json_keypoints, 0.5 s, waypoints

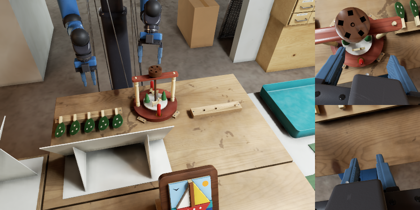R 480 -95 988, 16 1 -99, 13 -99 1, 32. L 475 196 1093, 48 -11 -87, -23 -97 0, 78. Base. Camera 1407 154 1735, -71 6 -71, 8 100 0
{"right": {"points": [460.3, -96.5, 1106.0, 476.7, -68.9, 987.4, 483.3, -120.8, 987.8]}, "left": {"points": [417.7, 209.1, 1197.5, 464.2, 148.1, 1093.0, 486.4, 243.7, 1093.1]}, "base": [0.0, 0.0, 0.000]}

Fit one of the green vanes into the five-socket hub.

{"right": {"points": [568.9, 20.1, 1065.0, 579.2, 48.0, 945.9, 585.7, -3.9, 945.8]}, "left": {"points": [334.4, 148.4, 1109.5, 398.5, 79.7, 1020.2, 424.7, 174.3, 1020.1]}, "base": [-0.1, 0.1, 0.000]}
